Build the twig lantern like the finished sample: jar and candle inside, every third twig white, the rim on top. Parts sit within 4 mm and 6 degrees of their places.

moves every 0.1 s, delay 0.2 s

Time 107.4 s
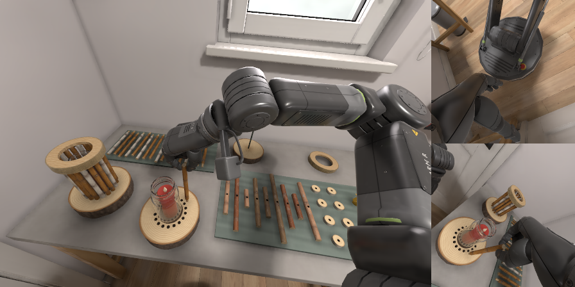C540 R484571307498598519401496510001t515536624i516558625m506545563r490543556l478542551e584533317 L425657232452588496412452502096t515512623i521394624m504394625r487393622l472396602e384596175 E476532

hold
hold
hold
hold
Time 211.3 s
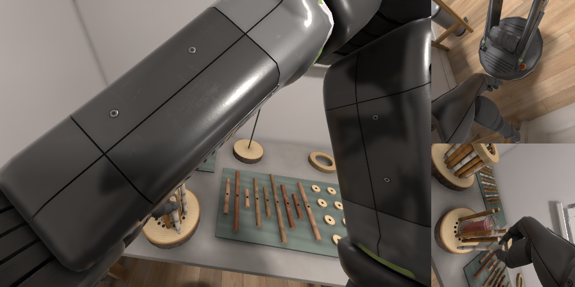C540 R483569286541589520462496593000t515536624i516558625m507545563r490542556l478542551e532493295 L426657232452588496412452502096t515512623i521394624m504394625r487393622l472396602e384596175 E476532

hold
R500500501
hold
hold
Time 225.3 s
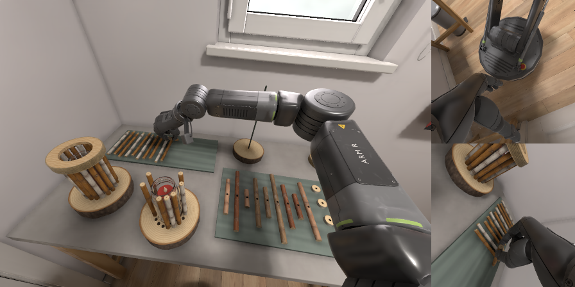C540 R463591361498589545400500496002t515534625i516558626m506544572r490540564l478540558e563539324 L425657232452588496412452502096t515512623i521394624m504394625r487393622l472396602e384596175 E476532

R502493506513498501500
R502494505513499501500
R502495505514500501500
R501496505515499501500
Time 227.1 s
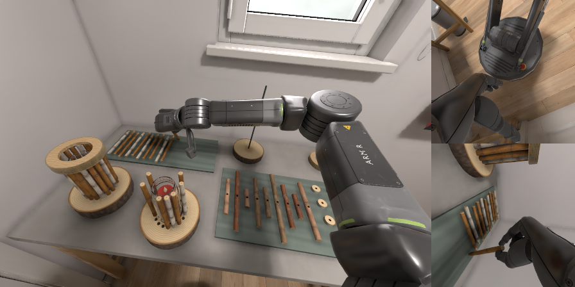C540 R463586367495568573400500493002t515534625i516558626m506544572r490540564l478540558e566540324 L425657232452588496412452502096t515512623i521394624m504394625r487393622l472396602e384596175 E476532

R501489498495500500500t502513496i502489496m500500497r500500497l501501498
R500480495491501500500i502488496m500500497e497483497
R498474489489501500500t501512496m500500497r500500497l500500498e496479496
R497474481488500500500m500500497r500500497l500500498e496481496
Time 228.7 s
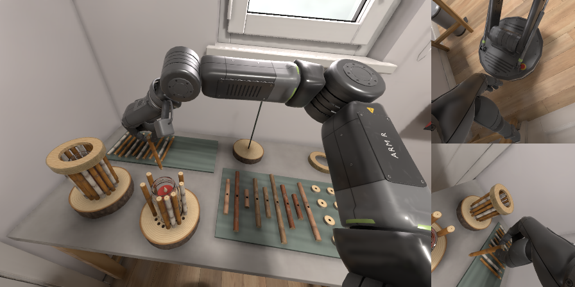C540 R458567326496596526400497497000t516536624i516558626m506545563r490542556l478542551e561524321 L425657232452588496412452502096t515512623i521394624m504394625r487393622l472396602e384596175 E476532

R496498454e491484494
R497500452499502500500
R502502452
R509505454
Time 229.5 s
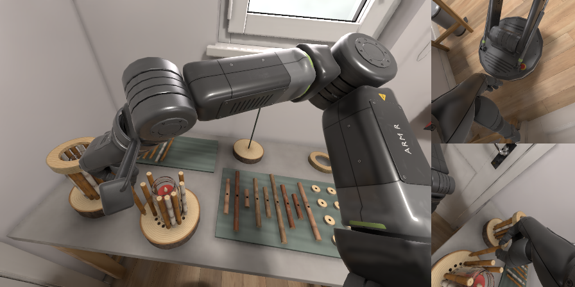C540 R459568293497598519400497501000t516536624i516558626m506545563r490542556l478542551e557515317 L425657232452588496412452502096t515512623i521394624m504394625r487393622l472396602e384596175 E476532

hold
hold
hold
hold
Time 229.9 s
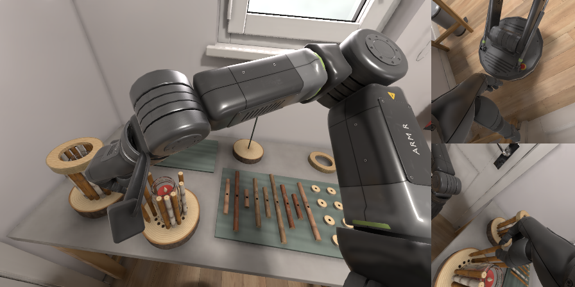C540 R461569291497598519400497502000t516536624i516558626m506545563r490542556l478542551e558515316 L425657232452588496412452502096t515512623i521394624m504394625r487393622l472396602e384596175 E476532

hold
R502500501
hold
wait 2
R505500503500500501500
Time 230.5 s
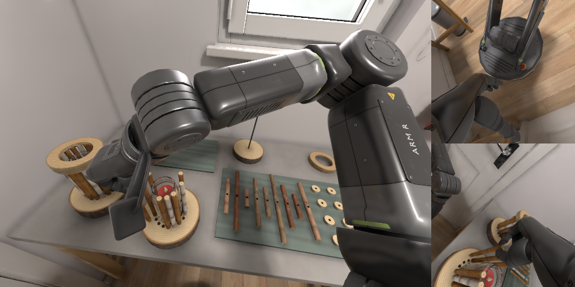C540 R462569291497598518400497502000t516536624i516558626m506545563r490542556l478542551e558515316 L425657232452588496412452502096t515512623i521394624m504394625r487393622l472396602e384596175 E476532

R509501505500500502500
R512502507499500503500
R512502507
R508501504
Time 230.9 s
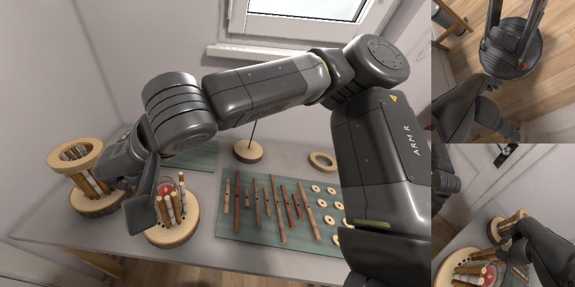C540 R464570293495598518400495502000t516536624i516558626m506545563r490542556l478542551e562517317 L425657232452588496412452502096t515512623i521394624m504394625r487393622l472396602e384596175 E476532

hold
R501499500
hold
hold
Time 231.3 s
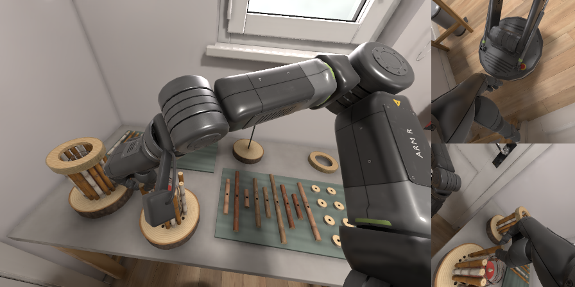C540 R466571294494598518400494502000t516536624i516558626m506545563r490542556l478542551e565518317 L425657232452588496412452502096t515512623i521394624m504394625r487393622l472396602e384596175 E476532

R501500500
R500501500
R500502500
R501503500
R501503499
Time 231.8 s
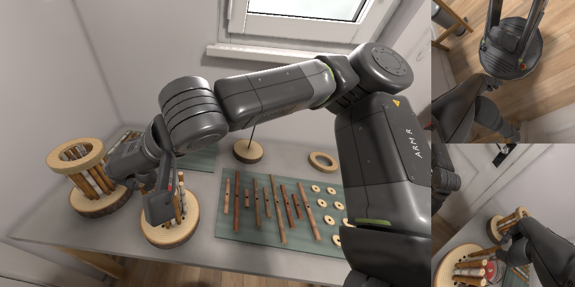C540 R466571294495598518400494502000t516536624i516558626m506545563r490542556l478542551e564519317 L425657232452588496412452502096t515512623i521394624m504394625r487393622l472396602e384596175 E476532

R501503499
R501502500
hold
hold
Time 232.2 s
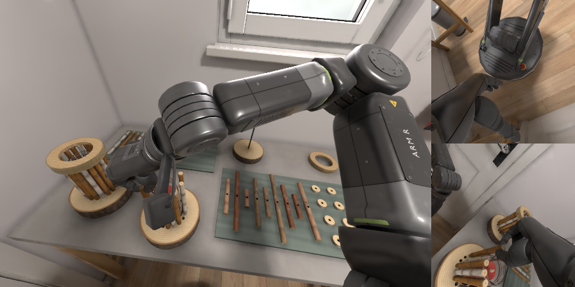C540 R465572294495598518400494502000t516536624i516558626m506545563r490542556l478542551e564519318 L425657232452588496412452502096t515512623i521394624m504394625r487393622l472396602e384596175 E476532

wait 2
R501501499
R501504499
R501505500
R501503500t501509497i501491497r500501500
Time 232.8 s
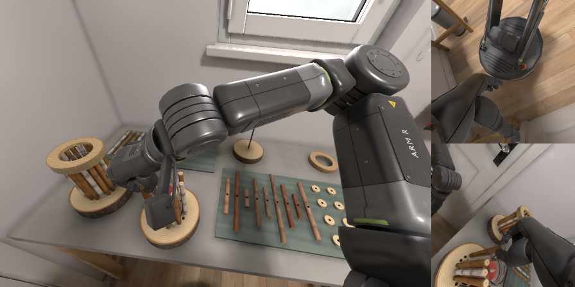C540 R466573294495598518400494502000t516536624i516558626m506545563r490542556l478542551e564520318 L425657232452588496412452502096t515512623i521394624m504394625r487393622l472396602e384596175 E476532

Rt500503499i500497499
Rt500499500i500501500r500499500
Rt500499500r500499500
Rt500498500i500502500
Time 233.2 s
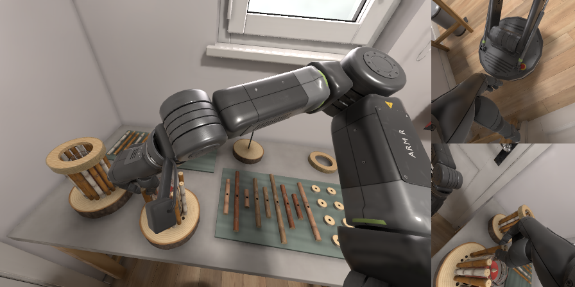C540 R466574294495598518400494502002t515535624i516559626m506545563r490542556l478542551e564520318 L425657232452588496412452502096t515512623i521394624m504394625r487393622l472396602e384596175 E476532

Rt500498500i500502500
Rt500497500i499503500
Rt500498500m500500502r500500502l500499501
Rm500498504r500500504l500499503
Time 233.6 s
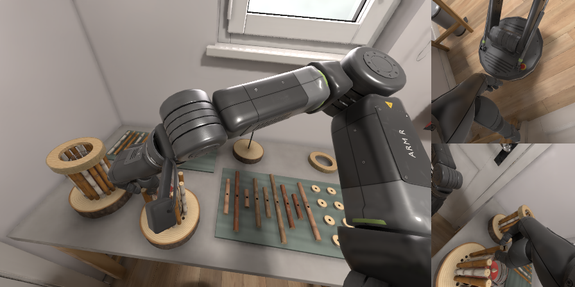C540 R466574294495598518400494502006t515533624i516561626m506545563r490542556l478542551e564520318 L425657232452588496412452502096t515512623i521394624m504394625r487393622l472396602e384596175 E476532

Rm500498508r500499503l500498503
R501498500m500499504r500499506l501498506
R501490500i500499499m500500502l501499503
R501482501m500500502r500500504l500500503
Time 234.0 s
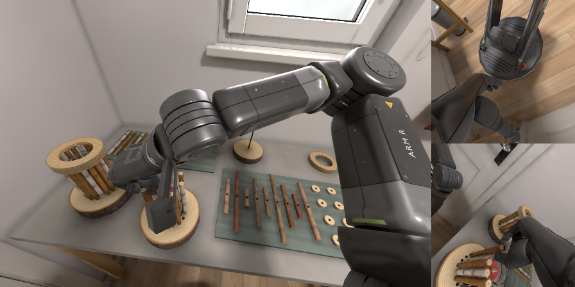C540 R466574294495598518400494502006t515532624i515563626m506543569r490541560l478541554e564520318 L425657232452588496412452502096t515512623i521394624m504394625r487393622l472396602e384596175 E476532

R500479508499500500500m500500502r500500502l500500502e505492495
R498483517m500500502r500500502
R495491532498500500500m500500502r500500502
R492499544497500499500m500500502l501500501
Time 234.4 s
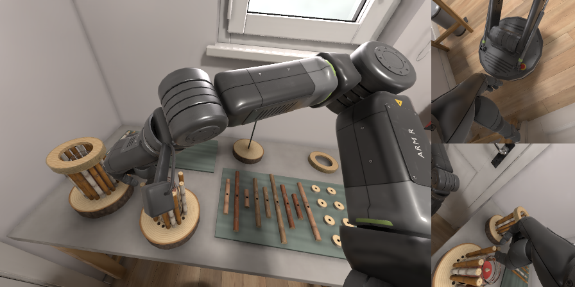C540 R465567297495598517400494502006t515532624i515562625m507543571r490540565l478540558e566518317 L425657232452588496412452502096t515512623i521394624m504394625r487393622l472396602e384596175 E476532

R491508551496501499500m500500502
R492515551496501499500m500500502e496520509
R493522549497500499500e493521509
R493527547497500499500e492523509
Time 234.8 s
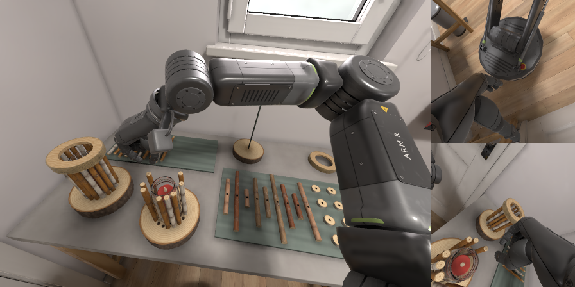C540 R462570315496599512400496503006t515532624i515562625m507543573r490541566l479540559e565525320 L425657232452588496412452502096t515512623i521394624m504394625r487393622l472396602e384596175 E476532

R493531544497500499500e489525509
R492531544497501499500e487524508
R492531544498501499500e485524507
R493532544497500499500e481527507
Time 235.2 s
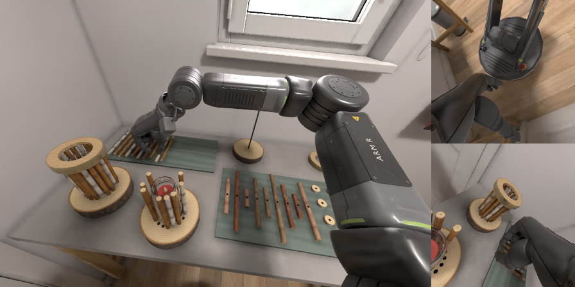C540 R458582334498600507400498503006t515532624i515562625m507543574r490541566l479540559e561535324 L425657232452588496412452502096t515512623i521394624m504394625r487393622l472396602e384596175 E476532

R493531543497500500500e481525505
R493531543497500500500
R494532540498501499500
R495534534498501499500
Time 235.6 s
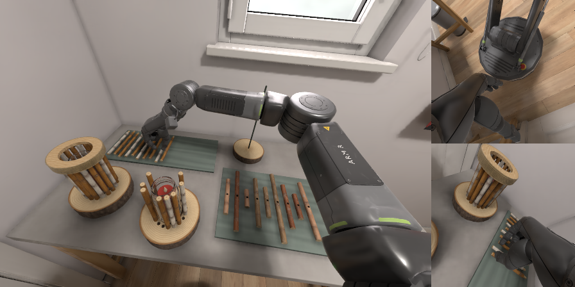C540 R455595352499600502400499503006t515532624i515562625m507543574r490541566l479540559e552545326 L425657232452588496412452502096t515512623i521394624m504394625r487393622l472396602e384596175 E476532

R497532522
R499525511
R501514503
hold
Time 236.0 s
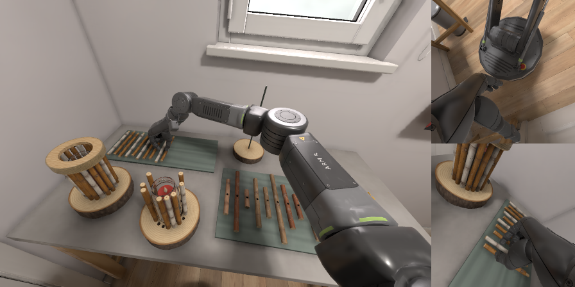C540 R453607361501600499400501504006t515532624i515562625m507543574r490541566l479540559e545553326 L425657232452588496412452502096t515512623i521394624m504394625r487393622l472396602e384596175 E476532

R501500499
hold
hold
R501506496
